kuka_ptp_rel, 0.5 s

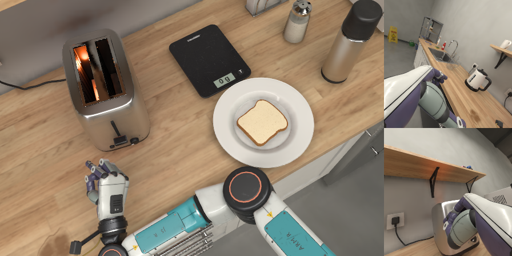R joints 70 45 -86 86 -23 -107 148, 657 -407 1034, 79 -56 -25, -30 -70 65, 0, tips 22 45 80, 18 50 119, 6 37 87, -9 31 78, -20 32 71. L joints 60 44 -36 144 34 -91 125, 482 76 1180, 50 -75 -44, -83 -56 1, 93, tips 15 10 122, 21 -103 119, 4 -105 123, -13 -106 119, -28 -101 98. Torso joints 391. Camera 312 -195 1864, 15 -40 -91, -96 -27 -5

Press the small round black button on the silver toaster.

R: PTP_REL {A1 1.22, A2 -2.29, A3 -2.37, A4 -0.90, A5 4.50, A6 -6.06, A7 6.24}
L: PTP_REL {A1 0.08, A2 -0.03, A3 0.01, A4 0.02, A5 0.04, A6 -0.08, A7 0.01}
